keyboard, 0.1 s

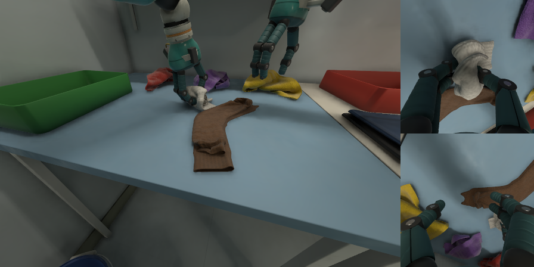R 182 64 368, -3 100 -2, -84 -4 -55, 81, tips 0 -50 145, 12 49 147, -12 48 147. L -16 144 401, 20 96 18, 72 -27 64, 16, tips 0 18 146, 12 -16 147, -12 -15 147. Base. Head -20 35. Camera 176, 0 58 81, 100 0 0

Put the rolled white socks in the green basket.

L> a1 r7 k1 j2 x4
